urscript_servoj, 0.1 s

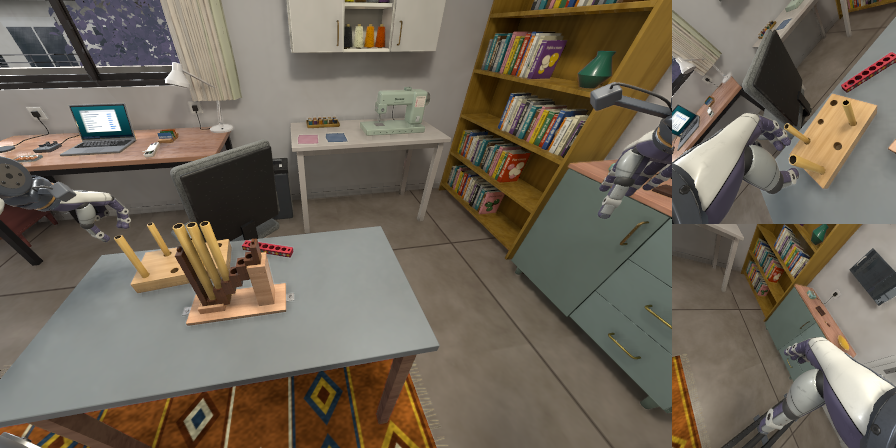R joints 92 52 -61 88 56 -102 54, 625 -369 1120, 0 0 -100, 87 -50 0, 96, tips 15 -12 123, 21 106 124, 4 106 125, -13 107 122, -28 104 102. L joints -6 77 29 76 81 -72 -15, 466 679 967, 0 0 -100, -100 -9 0, 36, tips 15 -21 125, 24 -72 125, 6 -72 125, -10 -40 66, -22 -39 60. Torso joints 636. Base. Camera 134 21 1361, 77 19 -61, 24 -97 0
servoj([1.6027, 0.9000, -1.0657, 1.5395, 0.9745, -1.7719, 0.9431]) # right
rq_move(0) # right
set_thumb([0.015, -0.012, 0.123]) # right
set_index([0.021, 0.106, 0.124]) # right
set_middle([0.004, 0.106, 0.125]) # right
set_ring([-0.013, 0.107, 0.122]) # right
set_little([-0.028, 0.104, 0.102]) # right
servoj([-0.0977, 1.3408, 0.4998, 1.3341, 1.4071, -1.2639, -0.2699]) # left
rq_move(160) # left
set_thumb([0.015, -0.021, 0.125]) # left
set_index([0.024, -0.072, 0.125]) # left
set_middle([0.006, -0.072, 0.125]) # left
set_ring([-0.010, -0.040, 0.066]) # left
set_little([-0.022, -0.039, 0.060]) # left
set_torso([0.636])
set_base([0.000, 0.000, 0.0000])

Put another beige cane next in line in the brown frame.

servoj([-0.1236, 1.3503, 0.5115, 1.3366, 1.4179, -1.2523, -0.2662]) # left
set_thumb([0.015, -0.022, 0.125]) # left
set_index([0.024, -0.071, 0.125]) # left
set_base([0.000, 0.000, 0.0001])
